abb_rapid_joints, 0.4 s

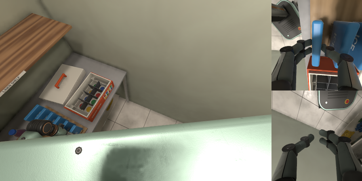R joints -43 0 109 0 -57 -90, 183 -237 854, 15 0 -99, -1 100 0, 12, tips 0 -15 146, 12 14 147, -12 14 147. L joints -35 43 105 41 -68 -112, 231 407 904, -3 -5 -100, 52 85 -6, 17, tips 0 17 144, 12 -17 146, -12 -17 146. Torso joints 945. Base. Camera 112 -5 1686, 44 -4 -90, -10 -100 0
T_ROB_R: MoveAbsJ [-43.3,0.2,109.4,0.4,-57.5,-90.3], vmax, fine, tool0;
T_ROB_R: g_MoveTo 11.6;
T_ROB_R: Set_thumb [0.0,-15.1,145.6];
T_ROB_R: Set_index [11.5,13.7,146.7];
T_ROB_R: Set_middle [-11.5,13.7,146.7];
T_ROB_L: MoveAbsJ [-35.0,42.8,105.3,40.8,-67.8,-111.6], vmax, fine, tool0;
T_ROB_L: g_MoveTo 17.1;
T_ROB_L: Set_thumb [0.0,17.2,144.4];
T_ROB_L: Set_index [11.5,-17.1,145.8];
T_ROB_L: Set_middle [-11.5,-17.0,145.8];
Set_torso [945.0];
Set_base [0.0,0.0,0.0];

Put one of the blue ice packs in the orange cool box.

T_ROB_R: g_MoveTo 11.7;
T_ROB_R: Set_thumb [0.0,-14.7,145.8];
T_ROB_R: Set_index [11.5,14.1,147.0];
T_ROB_R: Set_middle [-11.5,14.1,147.0];
T_ROB_L: MoveAbsJ [-37.5,48.4,110.3,43.7,-67.9,-106.6], vmax, fine, tool0;
T_ROB_L: g_MoveTo 1.0;
T_ROB_L: Set_thumb [0.0,-12.7,127.9];
T_ROB_L: Set_index [11.5,8.0,134.7];
T_ROB_L: Set_middle [-11.5,8.1,134.7];
Set_base [0.1,0.0,0.0];
